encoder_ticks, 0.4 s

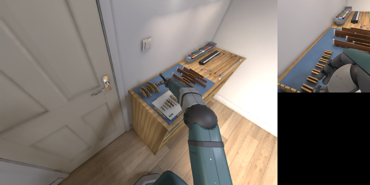R joints -50 61 59 13 61, 552 645 917, -16 63 -76, 99 9 -13, 14, tips 15 32 124, 21 61 125, 4 61 125. Torso joints 613. Base. Head 52 49. Camera -11 235 1562, 41 52 -75, 78 -62 0
1478,2748,2715,2194,2744,14,15,32,124,21,61,125,4,61,125,613,0,0,2048,2634,2601

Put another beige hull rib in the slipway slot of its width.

1470,2740,2729,2188,2745,14,15,32,124,21,61,125,4,61,125,613,0,0,2048,2634,2601
